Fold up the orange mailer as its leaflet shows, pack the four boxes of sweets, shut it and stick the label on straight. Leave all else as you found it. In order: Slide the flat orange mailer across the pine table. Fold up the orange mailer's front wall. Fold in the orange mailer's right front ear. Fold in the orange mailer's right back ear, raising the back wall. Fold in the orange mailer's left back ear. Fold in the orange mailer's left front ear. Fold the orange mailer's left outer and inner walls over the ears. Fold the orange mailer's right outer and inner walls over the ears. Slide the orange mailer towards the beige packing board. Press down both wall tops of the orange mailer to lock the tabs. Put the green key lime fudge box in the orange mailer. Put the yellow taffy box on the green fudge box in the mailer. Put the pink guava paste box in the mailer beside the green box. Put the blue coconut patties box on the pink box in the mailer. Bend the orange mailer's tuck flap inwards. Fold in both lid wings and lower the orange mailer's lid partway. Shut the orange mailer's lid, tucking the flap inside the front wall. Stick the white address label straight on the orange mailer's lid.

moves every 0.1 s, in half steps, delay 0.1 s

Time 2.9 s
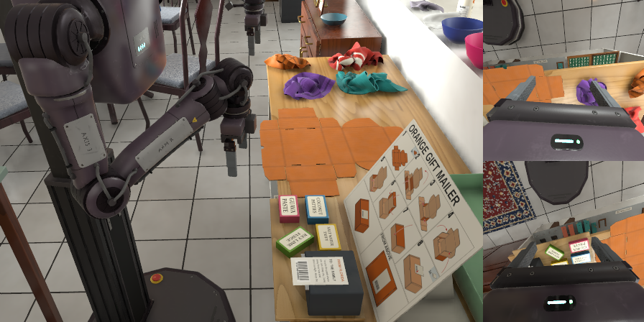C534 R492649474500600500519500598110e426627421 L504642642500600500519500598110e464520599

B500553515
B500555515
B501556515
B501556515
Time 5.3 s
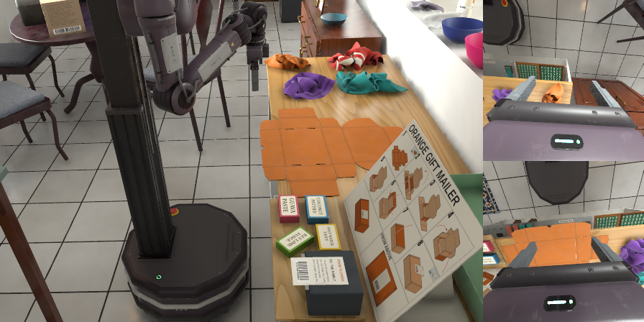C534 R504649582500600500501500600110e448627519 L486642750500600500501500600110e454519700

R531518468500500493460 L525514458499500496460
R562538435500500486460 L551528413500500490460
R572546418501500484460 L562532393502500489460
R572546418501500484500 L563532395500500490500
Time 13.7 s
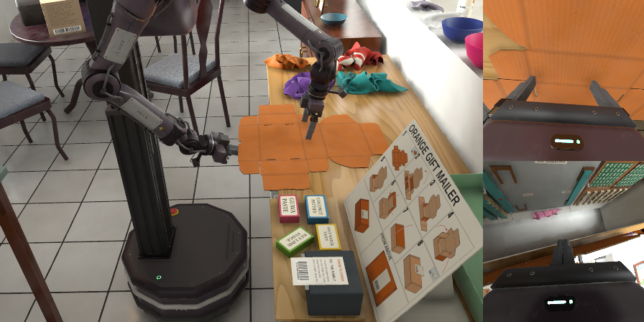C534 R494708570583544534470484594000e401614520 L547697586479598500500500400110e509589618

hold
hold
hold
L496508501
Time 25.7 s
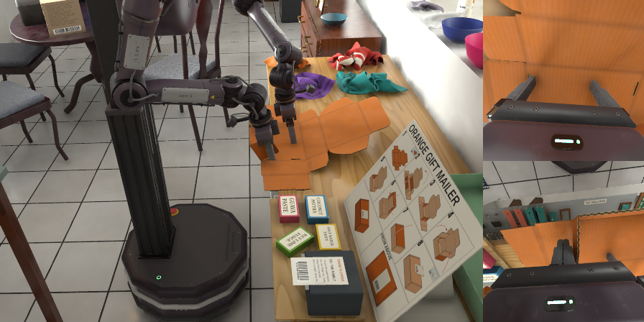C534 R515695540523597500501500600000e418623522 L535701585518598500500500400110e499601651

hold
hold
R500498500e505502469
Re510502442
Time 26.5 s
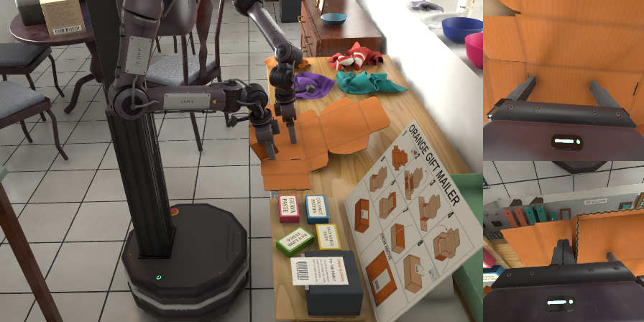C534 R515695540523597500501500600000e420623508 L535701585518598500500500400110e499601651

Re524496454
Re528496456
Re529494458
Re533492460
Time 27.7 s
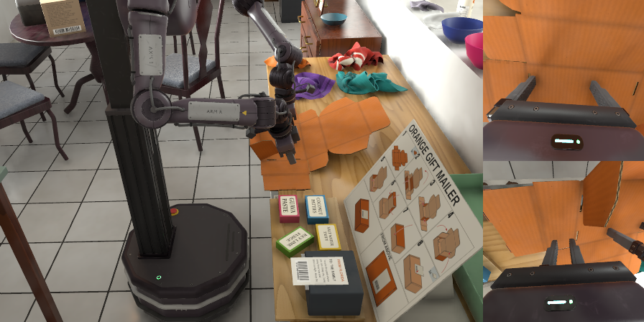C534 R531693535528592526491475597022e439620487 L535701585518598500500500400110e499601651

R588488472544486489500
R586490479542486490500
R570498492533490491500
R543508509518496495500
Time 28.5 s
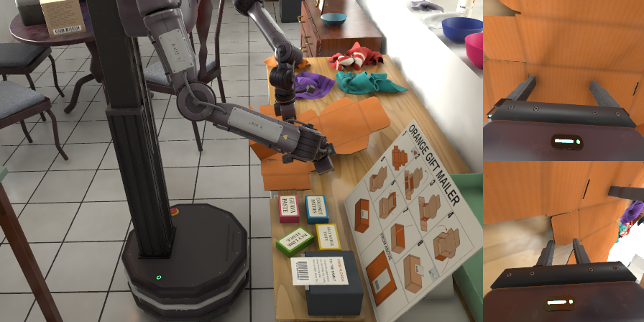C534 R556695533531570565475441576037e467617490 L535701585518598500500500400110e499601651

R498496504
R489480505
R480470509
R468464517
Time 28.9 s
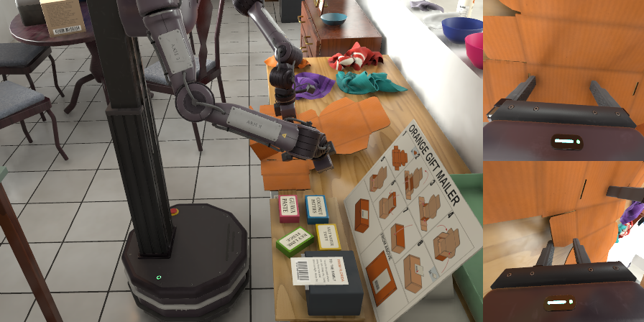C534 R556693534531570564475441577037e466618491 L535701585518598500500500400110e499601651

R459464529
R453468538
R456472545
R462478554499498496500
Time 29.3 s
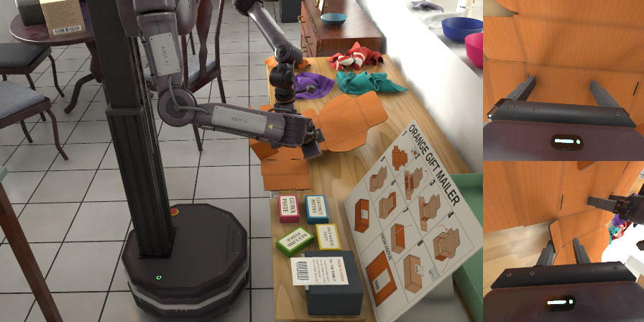C534 R547686541531571564475441577037e455620489 L535701585518598500500500400110e499601651

R471488559499494488500
R479502564495488479500
R487512565493484473500
R494516565494484470500
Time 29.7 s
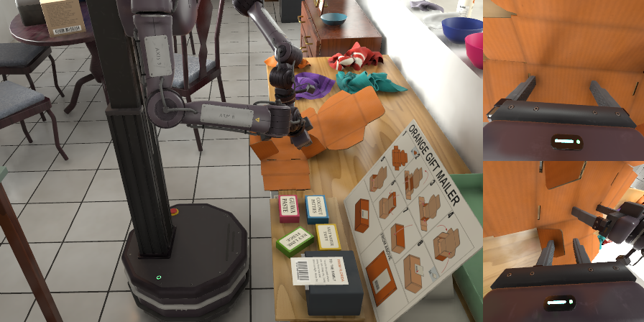C534 R542685554535569564464447577037e447622492 L535701585518598500500500400110e499601651

R502526559493486473500
R510538549496492483500
R511536534497496492500
R504520517
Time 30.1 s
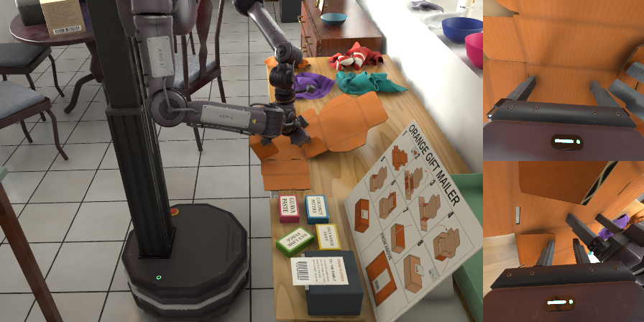C534 R543692566540565564449457575037e446624498 L535701585518598500500500400110e499601651

R497492492501502502500
R488466469503506508500
R486454449504510517500
R490460441507512524500
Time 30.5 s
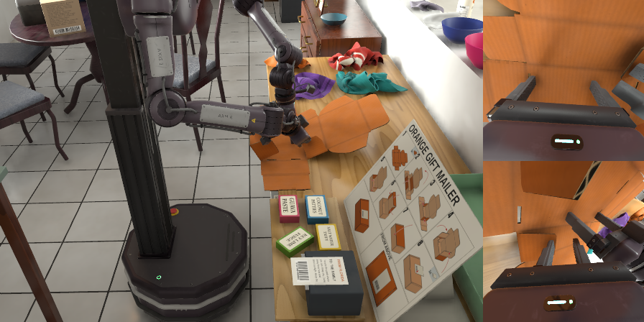C534 R542688562539566564453455576037e446624497 L535701585518598500500500400110e499601651

R499470435508514529500
R508478431508516529500
R506476435502506523540
R495462447491482511540
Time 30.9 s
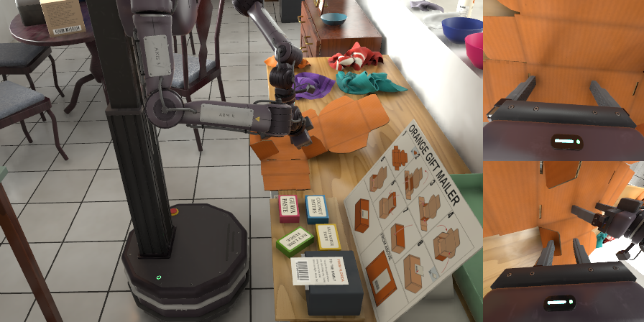C534 R542682548532570564471443577037e447622491 L535701585518598500500500400110e499601651

R493458466476454500540
R499474491462430495540
R507488503457420491540
R509492506460424491539
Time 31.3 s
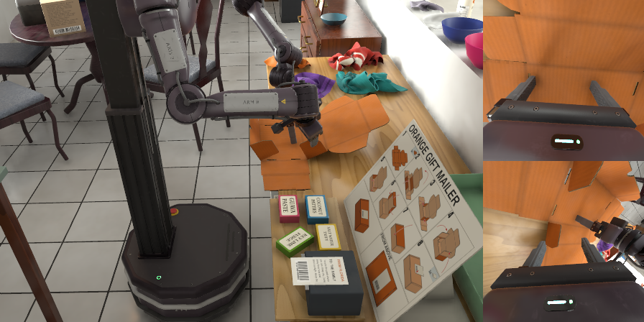C534 R542676543509583556443458571077e462616484 L535701585518598500500500400110e499601651

R509492509464430494500e615444510
R507492510464434494500e614422503
R505494504464436494500e608414512
R505496504465434495500e599416530
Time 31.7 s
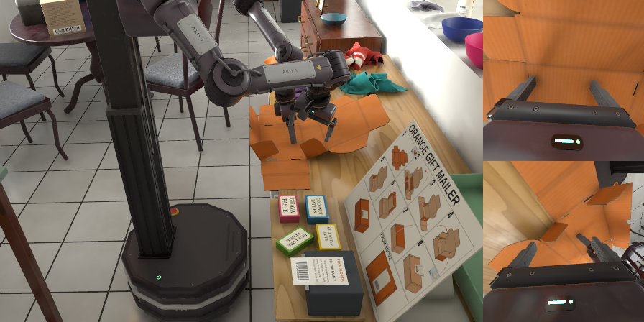C534 R544674544490595530411478540110e486604485 L535701585518598500500500400110e499601651

R504510502467438494500e584430546
R502526503469446495500e563448556
R495544503481466497500e539470546
R493552500e515492529
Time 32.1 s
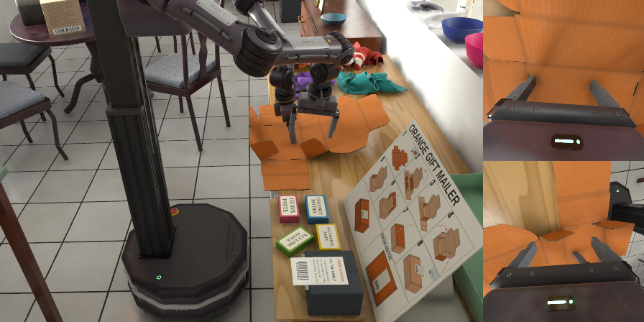C534 R545678545487599502401486503110e504589493 L535701585518598500500500400110e499601651

R493536497
hold
R496500501
hold
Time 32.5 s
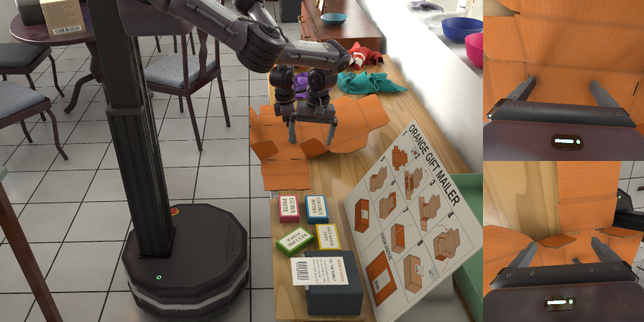C534 R544684545487599500401487501110e505588496 L535701585518598500500500400110e499601651

R496500501
R486506500 L494510499499500491500
R474510498 L494508499501500480500
R477506499 L493508500499500474500
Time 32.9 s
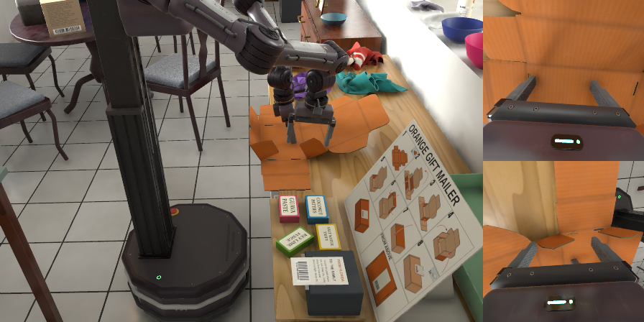C534 R542685545487599500401487501110e505588496 L535701585523597500500500400110e499601652

R484498499 L493508500499500474500
R480492499e503492493 L494508499500500473500
R473484500e504482485 L494508499499500474500
R466484500e505480482 L494510499500500476500
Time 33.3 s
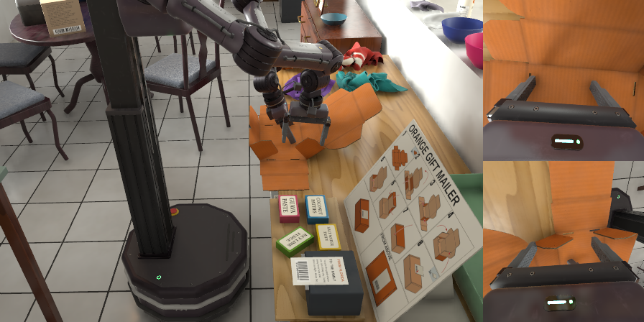C534 R539685545488599500401488501110e504588493 L535700585541591500499500400110e498600656

R463486499e503480483 L493510500500498476500
R463490499e500488486 L494510502500498486500
R463496499e498490487
R463500499e502486489
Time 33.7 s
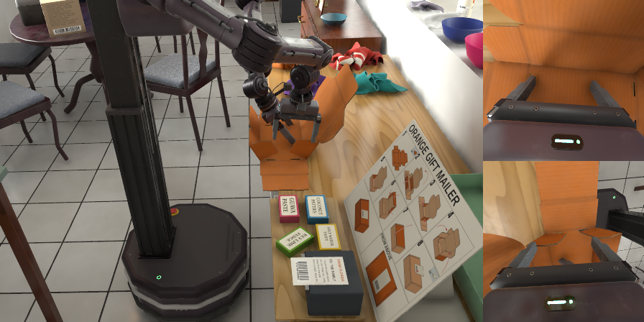C534 R532682545488599500401488501110e504584488 L535700585557582500499500400110e500598655

R463504499
R464508498
R466510500
R474512498500500500500
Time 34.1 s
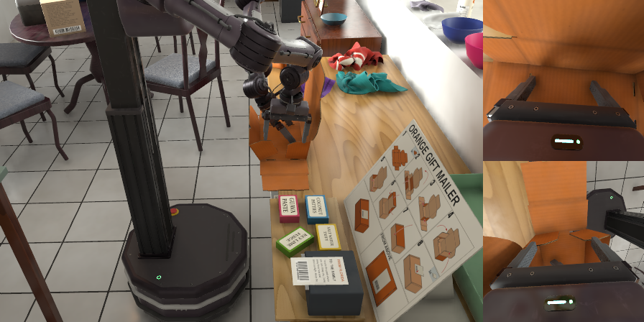C534 R524682545488599501401488501110e503583485 L535700585557582500499500400110e500598655

R487514499500500497500
R494512499
R494512499498500501493
R497512500
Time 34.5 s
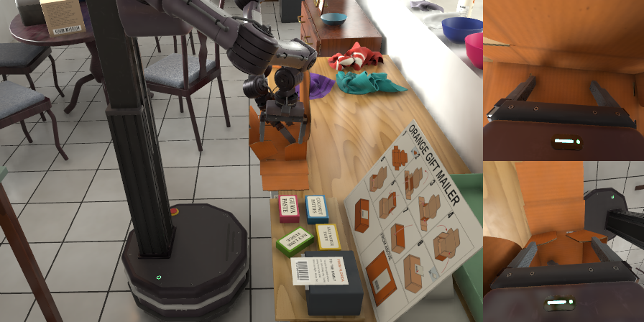C534 R522683545490600501400490501110e501583483 L535700585557582500499500400110e500598655

R502514499500500500486
R504516499
R506516501499500498480
R504516499498500497500
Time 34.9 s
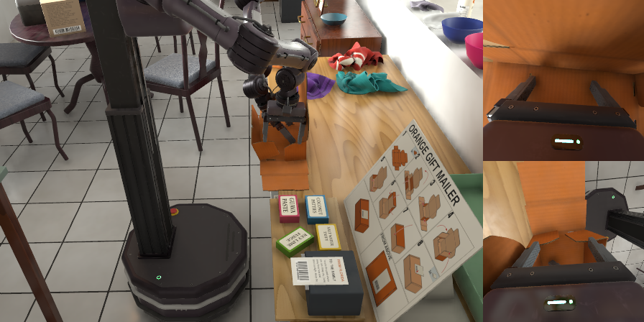C534 R524683545491600501400491501091e502584484 L535700585557582500499500400110e500598655

R500514500500498497494
R500516500501498494500
R498516501499500496495
R500518500499500496500
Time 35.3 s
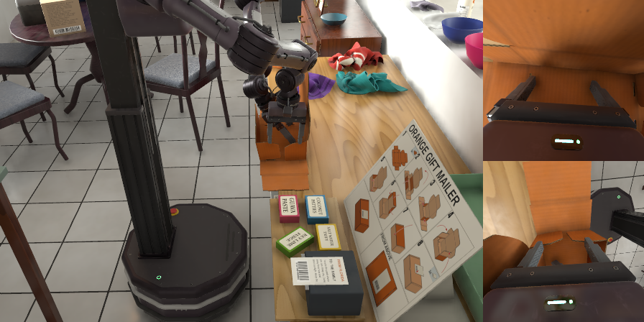C534 R525684545495600500400495501078e501584484 L535700585557582500499500400110e500598655

R500516500500500493495
R500518500500498490500
R498518501500498490500
R496518501
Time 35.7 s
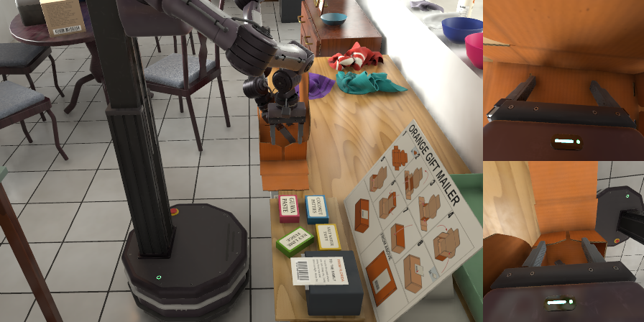C534 R527684545502600500400502501071e501584483 L535700585557582500499500400110e500598655

R493516500500500500500
hold
hold
L487470502
L478432503497496502460
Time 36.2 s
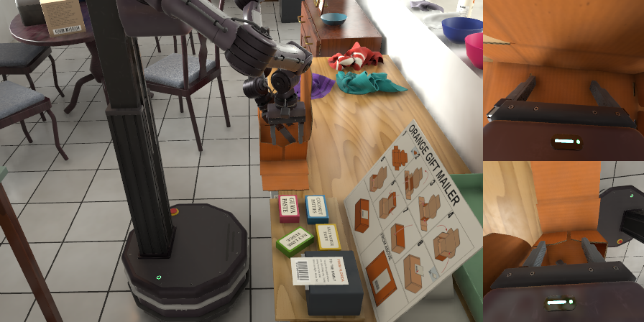C534 R527685545504600500400504501071e500584482 L535700585557582500499500400110e500598655

L471416511488482504460
L458426524476464507460
L462440539462442509500
L470450551453426513460
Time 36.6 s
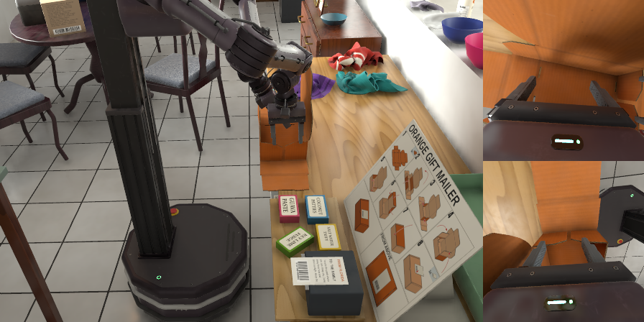C534 R527685545504600500400504501071e500584482 L528685588553585499513491401102e494598668

L476458553449420514460
L481464553450418513460
L491472550449416511460
L502482548449416511460
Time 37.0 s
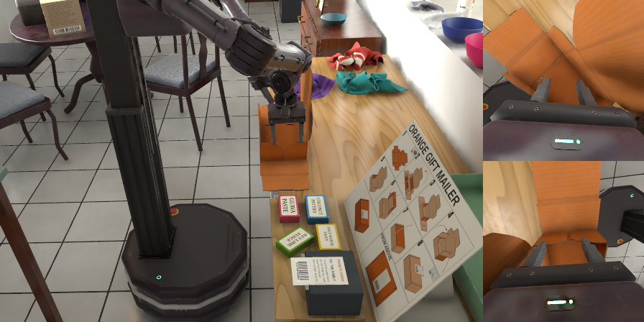C534 R527685545504600500400504501071e500584482 L523675599545589496566463434044e473602682

L513492542451418510470e439502518
L519498541454418510500e454502510
L525502539454418510500
L525504539452416512500
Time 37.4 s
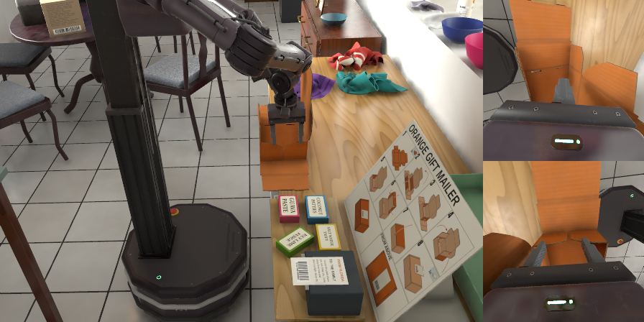C534 R527685545504600500400504501071e500584482 L525673608542590490591458502000e458602687

L525504536452416512500
L526506533452418512500
L527510532453418513500
L529514531453418516500
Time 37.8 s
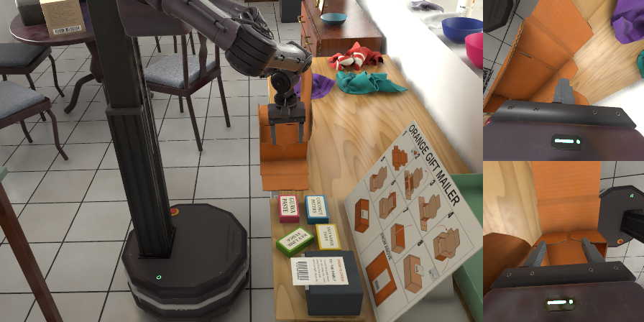C534 R527685545504600500400504501071e500584482 L531674617542589483571479567000e449604687

L531516530452418519500
L528516527455424517500
L516510516472452510500
L503502505
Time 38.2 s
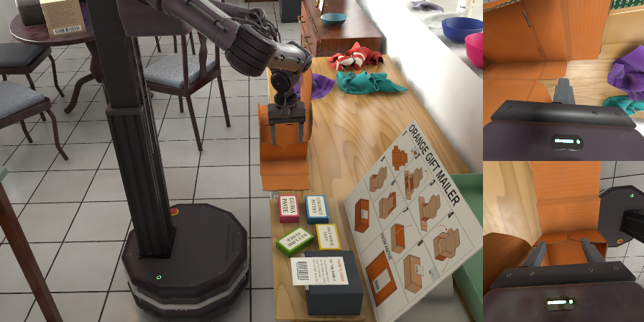C534 R527685545504600500400504501071e500584482 L538678623542588477519516597000e443610681

hold
hold
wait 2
L499500498
L502500499
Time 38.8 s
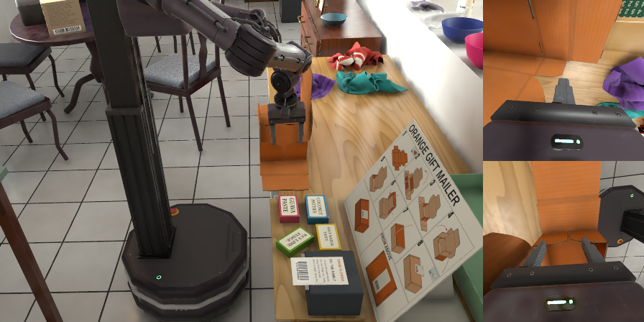C534 R527685545504600500400504501071e500584482 L539678624543587477512520597000e442611680

hold
hold
hold
L522506497499500496500
L547512497496502491500
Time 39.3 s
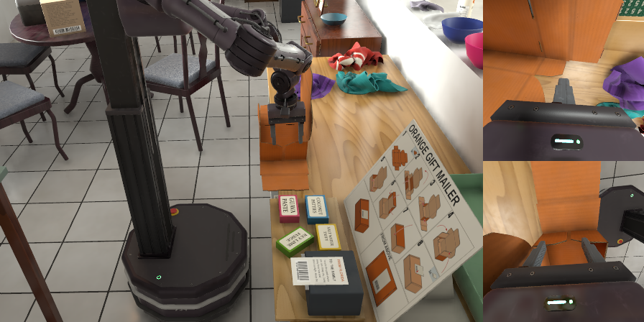C534 R527685545504600500400504501071e500584482 L539678624543587477512520597000e443611680

L557512494495502489500
L551512496496502488500
L527516496499502491500
L501522494501500494500
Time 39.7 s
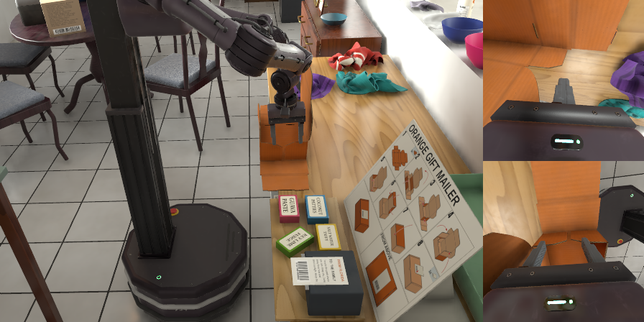C534 R527685545504600500400504501071e500584482 L550681623549583474515522596000e448613677

L490534490499500496500
L485542486500500500500
L464532486504498509500
L444514486507496517500e491500501
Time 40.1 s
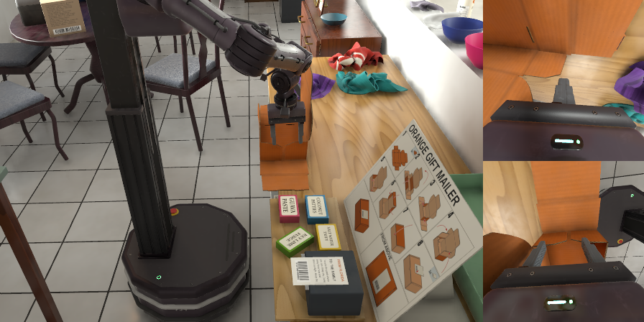C534 R527685545504600500400504501071e500584482 L549688621550582473515522596000e447615675

L436506474512494524500
L440502459516494526500
L452500446515494521500
L462500439515494514500
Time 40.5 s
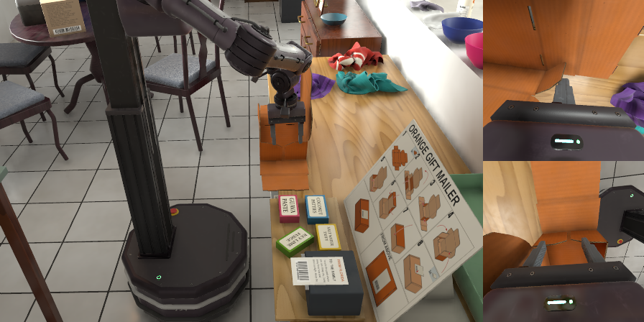C534 R527685545504600500400504501071e500584482 L537690616538591482508515598000e445616672

L468504437
L474508438504498499500
L498506441503500493500
L525502441502500489500
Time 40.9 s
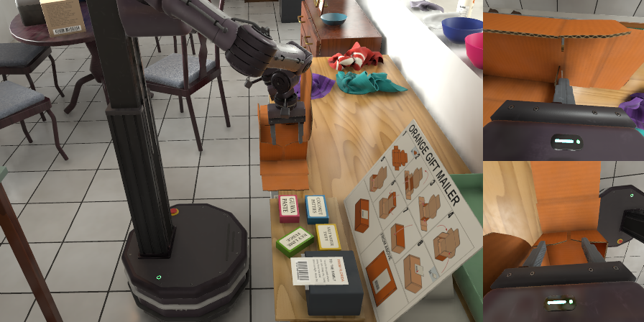C534 R527685545504600500400504501071e500584482 L530692603533594490505509600000e447619667

L545502446501500487500
L549502456499500488500
L530500474
L505498494
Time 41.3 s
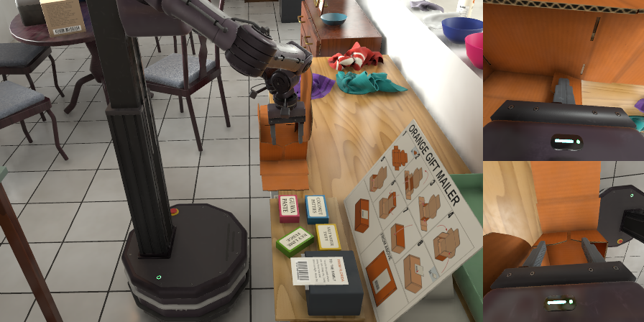C534 R527685545504600500400504501071e500584482 L538692592541591491505507600000e457621662

L474496518498500504500e484494516
L453496540500500510500
L450498554500500514500
L464496560500500517500
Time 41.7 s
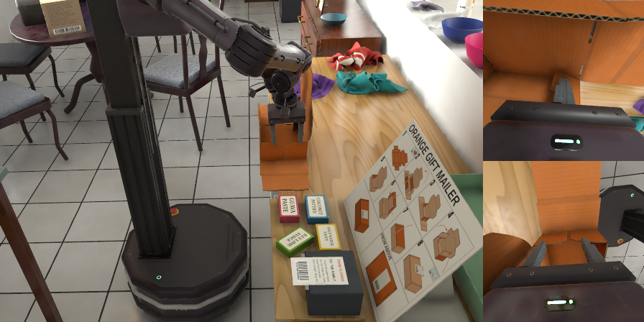C534 R527685545504600500400504501071e500584482 L534692595538592491505508600000e454620664

L495494562501500519500
L515492563501500519500
L491496567501500519500
L450500572503500518500
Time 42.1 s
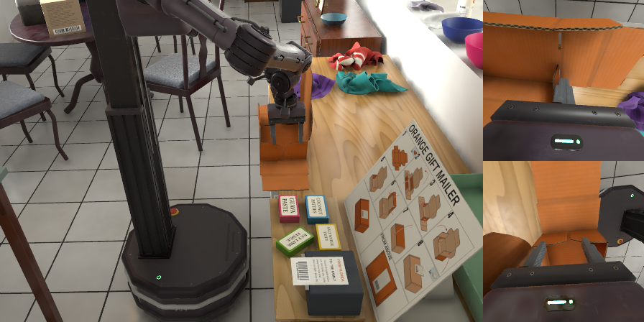C534 R527685545504600500400504501071e500584482 L532690608526596491504508600000e447622661

L431504575501500516500e457500501
L428504572501500516500e461498503
L423504557503500515500
L413502536505500514500
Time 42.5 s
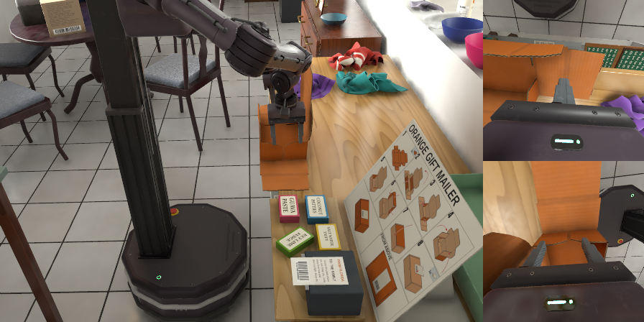C534 R527685545504600500400504501071e500584482 L519691624513599492503508600000e437622660

L405502515505498511500
L409500493506498508500
L446500462507500507500
L495500440508500504500
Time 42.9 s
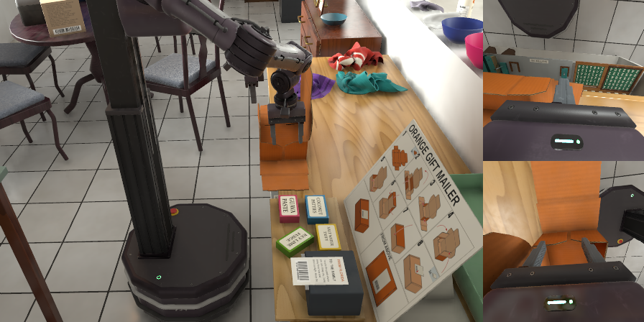C534 R527685545504600500400504501071e500584482 L500691629506600495502505600000e424618662

L538500449507500503500
L561500469
L570500478
L567500477
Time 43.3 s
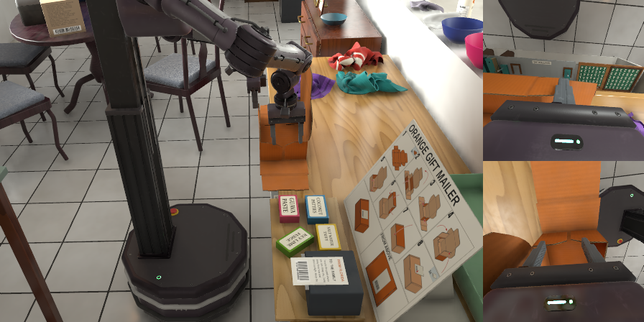C534 R527685545504600500400504501071e500584482 L503691620503600500502500600000e431624652

L556498461
L547498445
L538498436
L528496436
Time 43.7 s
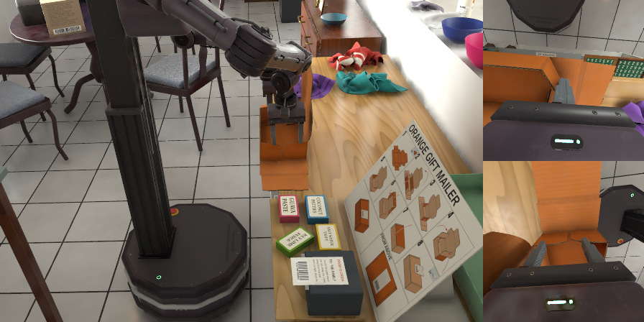C534 R527685545504600500400504501071e500584482 L518692611503600500502500600000e443627644

L501496436
L471498437
L449498445
L445498456
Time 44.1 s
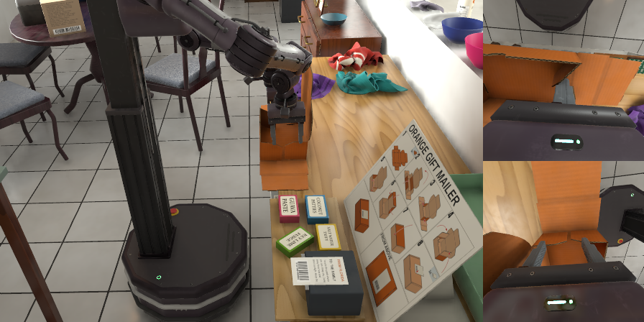C534 R527685545504600500400504501071e500584482 L520691598503600500502500600000e447627641

L463500475
L489500495
L524500517
L551502538
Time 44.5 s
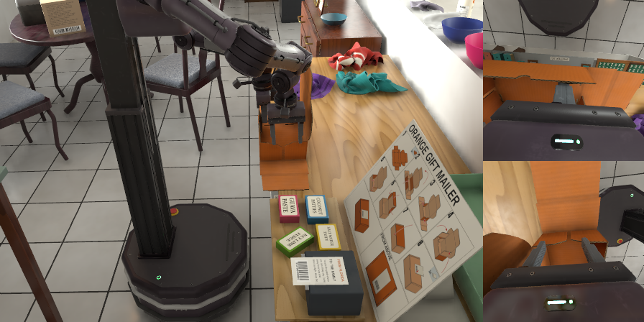C534 R527685545504600501400504501071e500584482 L511691591503600500502500600000e444627643

L552500554
L536500562e519498506
L505500563e497496519
L478500559502500499500e473498524
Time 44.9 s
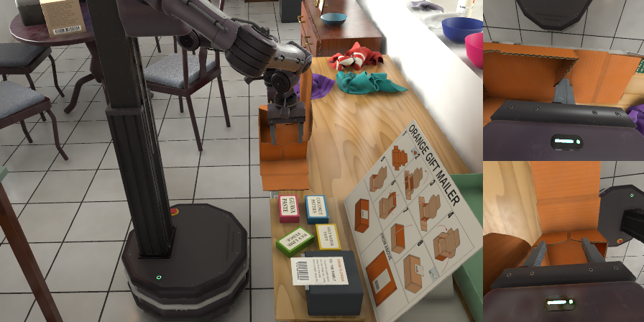C534 R527685545504600501400504501071e500584482 L521691601503600500502500600000e448627641

L476500536e474500516
L491500511e493500505
L498500501
hold
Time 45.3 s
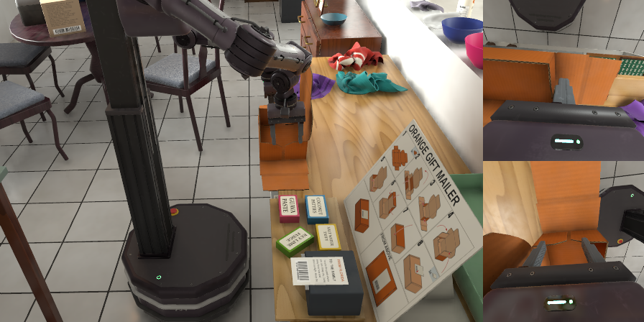C534 R527685545504600500400504501071e500584482 L518691610504600500502500600000e443627645

hold
L485494520495500486500
L471490539492500471500
L462490546489502466500
